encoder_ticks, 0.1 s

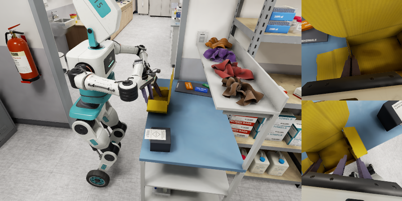R joints 93 23 -90 116 -101 92 -51, 406 -46 925, 25 -2 -97, -56 -82 -13, 39. L joints 68 46 -85 124 -138 81 -104, 472 149 840, 50 -4 -86, -8 -100 1, 3. Torso joints 336. Base. Camera 521 -1021 1621, -9 81 -58, 99 12 2
3103,2305,1025,3373,894,3093,1467,39,2817,2571,1077,3464,474,2967,868,3,336,0,0,2048

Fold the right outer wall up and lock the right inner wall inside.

3116,2302,1002,3372,874,3081,1283,36,2811,2587,1069,3465,471,2939,835,0,335,0,0,2048
